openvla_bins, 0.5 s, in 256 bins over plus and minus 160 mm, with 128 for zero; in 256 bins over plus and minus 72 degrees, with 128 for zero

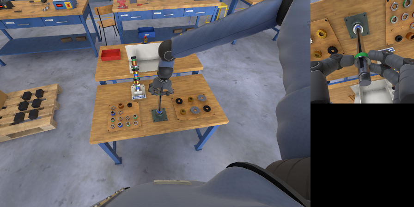R 32 -69 890, -7 37 93, -99 -16 -1, 26, tips 0 -26 158, 15 21 159, -15 23 160. Base. Head -11 52. Camera 932, 0 -61 -79

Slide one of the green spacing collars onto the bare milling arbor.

128 155 163 151 124 131 18 128 128 128 128 128 128 128 128 128 128 128 128 128 128
